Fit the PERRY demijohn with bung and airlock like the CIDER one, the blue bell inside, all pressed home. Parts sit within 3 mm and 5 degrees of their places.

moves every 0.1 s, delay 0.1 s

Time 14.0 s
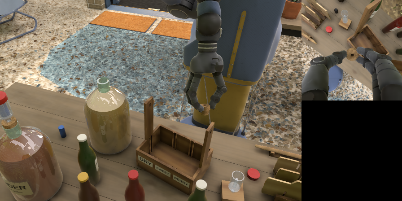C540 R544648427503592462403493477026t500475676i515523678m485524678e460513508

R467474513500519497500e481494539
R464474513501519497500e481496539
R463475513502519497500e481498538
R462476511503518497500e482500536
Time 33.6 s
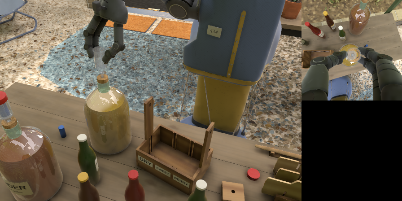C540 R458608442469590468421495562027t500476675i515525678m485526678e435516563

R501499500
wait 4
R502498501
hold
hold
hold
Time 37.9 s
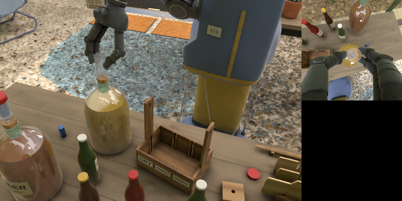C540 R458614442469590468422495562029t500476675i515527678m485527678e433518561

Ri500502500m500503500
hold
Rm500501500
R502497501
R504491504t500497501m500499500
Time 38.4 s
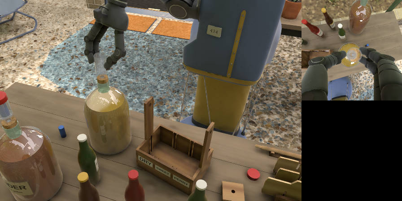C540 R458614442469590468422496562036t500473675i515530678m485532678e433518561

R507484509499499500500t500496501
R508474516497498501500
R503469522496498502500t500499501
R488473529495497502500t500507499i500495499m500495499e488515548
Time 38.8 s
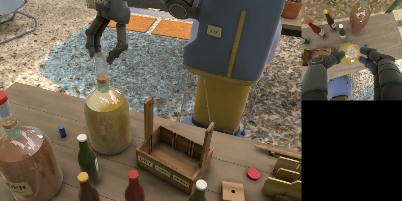C540 R460608445469589465421496561039t500469676i515531678m485531678e433518567

R473483533495497501500t500516495i500488497m500488497e478530556
R462500530496498500500t500501500i500498500m500498500e472542549
R459516522t500494502e472544534
R461528511501501499500e476541519
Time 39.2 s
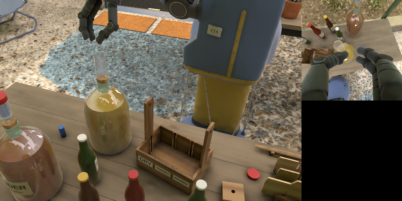C540 R450601458470585458418500558022t500479674i515523676m485523677e426528588

R465534504503502498500e480535509
R469538500504503497500t500499500e482530502
R471541498504503497500e484527497
R473543495505504497500e486522491
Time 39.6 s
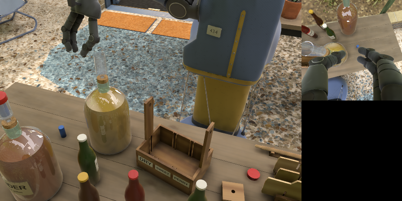C540 R436613461472587460419501559034t500471677i515527678m485527678e417543593

R475544493505504496500e489518487
R478544490506504496500e490515483
R480545489506504495500e491513479
R481546488507504495500e492511475
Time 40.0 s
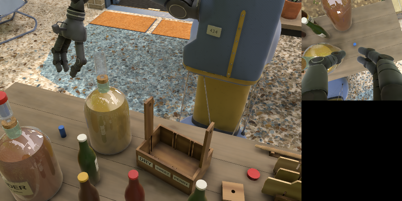C540 R423635458476592470423501564034t500471677i515527678m485527678e413549586

R482546488507504495500e494509471
R484547488508505494500e495509467
R486546487508505493500e496509462
R488545487509506493500e497509458
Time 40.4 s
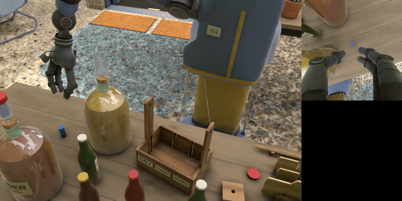C540 R415654454482596480427501568034t500471677i515527678m485527678e411552573

R490542487509506493500
R493535490508505494500e496519462
R496527493507504495500e494523471
R498517496505503496500e496517479
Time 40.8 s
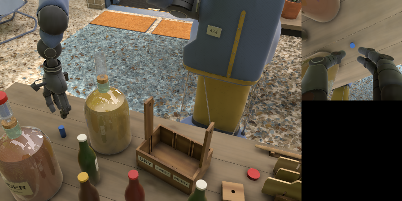C540 R410675448494600497433498575034t500471677i515527678m485527678e409557555

R500509498503502497500
R501503499
R502499500
hold
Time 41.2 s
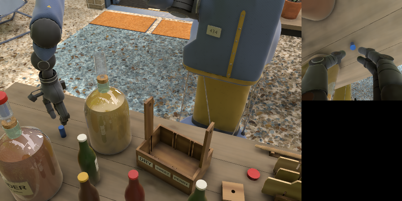C540 R409681447498600502436497577034t500471677i515527678m485527678e409561549

hold
R499505500
R497511500t500504500i500497500m500497500
R497518500501501501500t500508498i500495499m500494499
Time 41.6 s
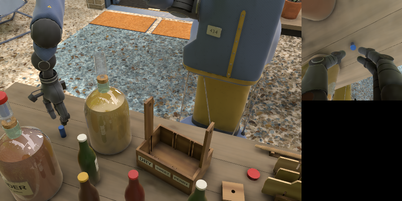C540 R409681447498600502436497576034t500471677i515527678m485527678e408561549

R498520499t500503500i500498500m500497500e495518493
R499518499t500508497i500494498m500493498e492524497
R500515500t500498501i500500501m500501501
R500511501
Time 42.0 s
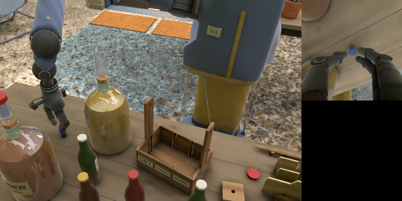C540 R407690447498600503436496577024t500477676i515523677m485523677e406568546

R501507501m500503501
R501502500
R501500500
hold
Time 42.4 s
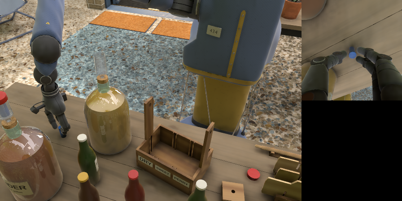C540 R407694447497600503436496577027t500475677i515524678m485524678e406570546

hold
Rt500504500i500495500m500495500
Rt500505500
Rt500505500i500494500m500495500
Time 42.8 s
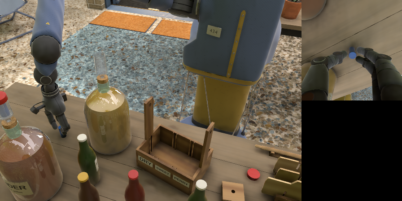C540 R407694447497600503436496577023t500477677i515522678m485522678e406570546

Rt500505500i500494500m500495500
Rt500505500i500494500m500495500
Rt500501500i500494500m500499500
Rt500502499i500499499m500498499
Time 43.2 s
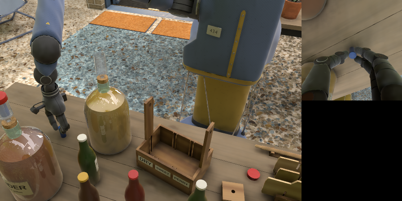C540 R407694447497600503436496577014t500481677i515516679m485518679e406570546

Rt500506497i500497498m500495498
Rt500510496i500495497m500492497
Ri500494498
hold
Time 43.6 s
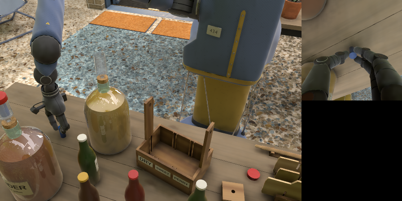C540 R407694447497600503436496577011t500482676i515515678m485518678e406570546

hold
R502496501m500492497
R502489501499500500500
R501479501498499501500i500494498
R502466501495497504500t500509497
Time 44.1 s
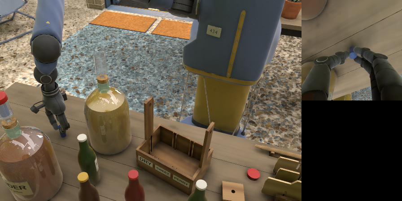C540 R407693447497600503436496577011t500483676i515514678m485517678e406570547

R503456502491495508500m500491497
R505449503488494510500e499489540
R506447503487494510500e499492543
R508446503487493510500t500510496i500493497e499496543
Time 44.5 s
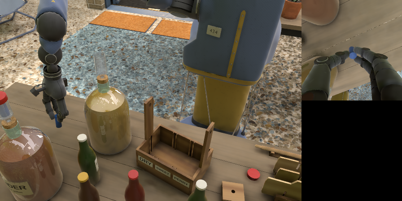C540 R407676447488599490432499573011t500483676i515514678m485517678e406565560

R510446504487493510500t500511496m500490496e500498540
R512446504489493509500e501498535
R514446504491493508500e502498530
R516447505494493506500e503495523
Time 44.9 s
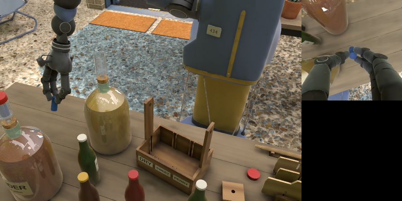C540 R411653448475592470425501566010t500483676i515514677m485517678e406563577

R518447506496494505500e505490517
R520448505499494503500e506485512
R522449506501495501500e509481505
R524449505504496499500e511475498
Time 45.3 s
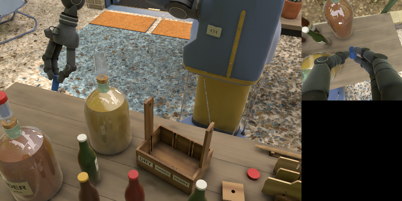C540 R418631450472588461418500558010t500483676i515514677m485517678e409558584

R527450504506496497500e513470492
R529451503509496496500e517463488
R532453503511496495500e526452484
R537456501513496494500e536442481
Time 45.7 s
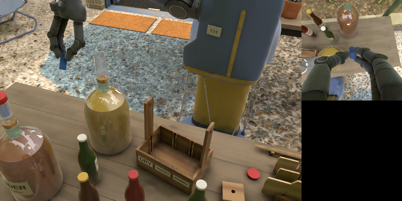C540 R428610452477591466415498552010t500483676i515514677m485517678e415544581

R540460499514497493500e542439476
R543468496515497493500e545443470
R544477494516498493500e545450465
R540487493514498493500e537463465
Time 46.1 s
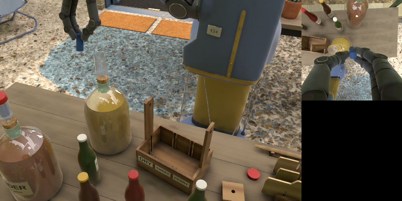C540 R445594452487598483412497547010t500483676i515514677m485517678e432518571

R534494493511499494500e528476469
R524500495508499495500e520485477
R517501497505499497500e514489485
R509499499e507494493
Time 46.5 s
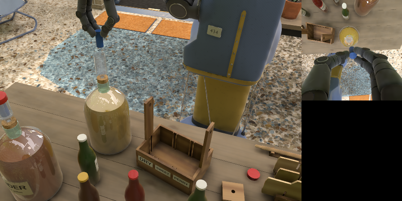C540 R459591449496600499410497544010t500483676i515514677m485517678e446506559

hold
hold
hold
R499501492502500500500e510494489
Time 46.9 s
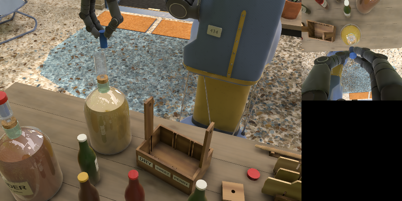C540 R461591449497600501410497544010t500483676i515514677m485517678e448504557

R497502484504500500500e521487478
R496505480505500500500e520490472
R495508482504500500500e511497473
R496511490
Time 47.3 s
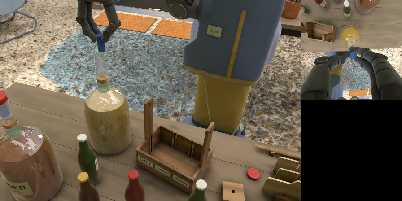C540 R459593443498600506410495544010t500483676i515514677m485517678e455500549

R499513498
R501513502
R502512501
R503512500
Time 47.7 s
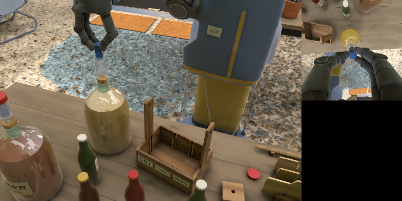C540 R457598441498600508410494544010t500483676i515514677m485517678e454501545

R502510500
R501505500
Rt500508497i500495499m500492498
Rt500503499i500498499m500497499
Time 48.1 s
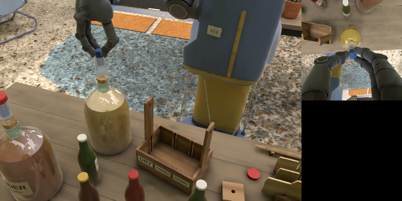C540 R458603440498600508410494544010t500483676i515514677m485517678e452504544

Rt500499500i500501500m500501500
Rt500498500i500502500m500502500
Rt500497500i500503500m500503500
Rt500496500i500504500m500504500
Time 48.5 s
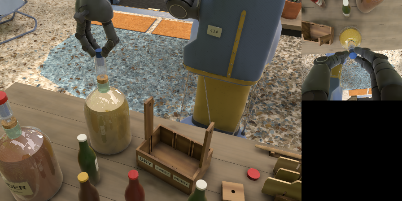C540 R458603441498600508410495544013t500481677i515515678m485519678e452504544

Rt500495500i500507500m500505500
Rm500503500
hold
hold
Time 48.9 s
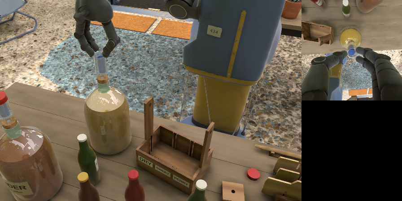C540 R458603440498600508410495544023t500476677i515521678m485523678e452504544

R502497501t500496500i500505500m500503500
R502491501498500501500t500490500i500510500m500509500
R502485501496500500500
R502484502496500500500
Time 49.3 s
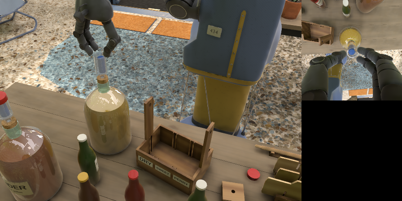C540 R458602440497600507410495544034t500471677i515527678m485527678e452503545

R501487502497500500500
R501492500498500500500
hold
hold
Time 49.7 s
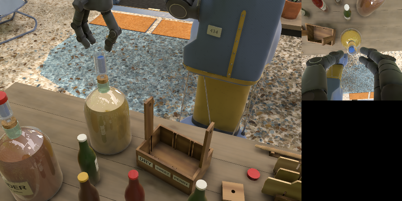C540 R458597441497600502410497544045t500465677i515533678m485533679e451503550

hold
R502499503499505501500
R502499505499510502500
R502500506499514502500
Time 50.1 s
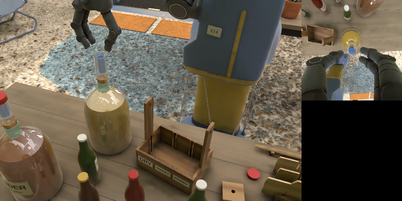C540 R458597441497600501411497546045t500465677i515533678m485533679e450503550

R502500506498516502500e496503505
R501501506498517502500
R502500507498517502500
R502501507499517502500
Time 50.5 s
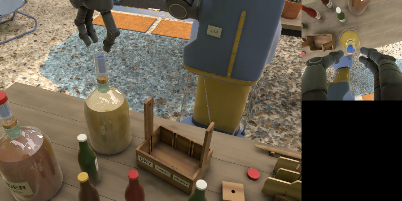C540 R458597443495600500422496563045t500465677i515533678m485533679e449504553

R502500507499517502500
R502500506498517503500
R502500506498517503500
R502501507498517502500e498501502
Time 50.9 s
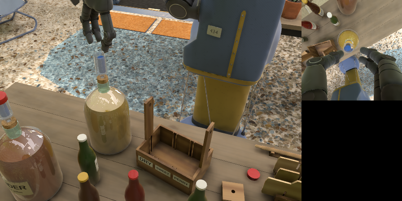C540 R458598446491600500444495582045t500465677i515533678m485533679e447505554

R502501507499517502500
R502500507499517502500
R502501506498517502500
R501504505498516502500
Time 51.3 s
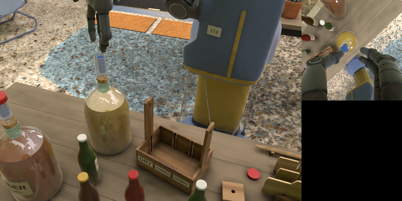C540 R458599448488599500464495593045t500465677i515533678m485533679e447505555

R501506505499514502500
R502508504500509501500
R502509502
hold
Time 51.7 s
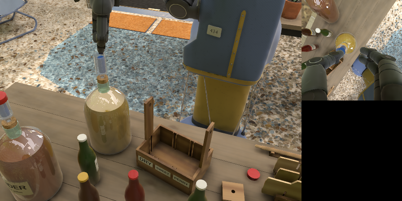C540 R458602450486599501486497599045t500465677i515533678m485533679e445507555

R501501501
hold
hold
R502498500
R502499500
